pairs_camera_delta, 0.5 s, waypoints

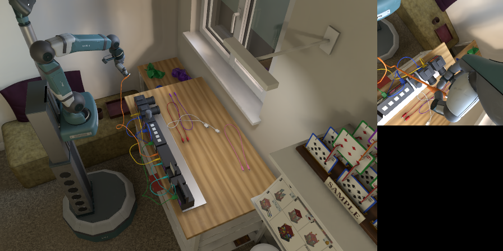R -352 -277 1695, 45 81 38, -37 -21 90, 1, tips 15 33 107, 19 54 109, 6 45 63. Base. Camera 2351, 4 -66 -75

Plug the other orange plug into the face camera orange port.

position x=-74 y=-14 z=+132 rotation rx=+1.7 ry=-10.6 rz=-11.9 grip=-1 thumb thumb_x=+1 thumb_y=+12 thumb_z=-8 index index_x=+4 index_y=-17 index_z=-13 middle middle_x=+0 middle_y=+0 middle_z=+0 | base forward=+0 left=+0 turn_left=+0.0
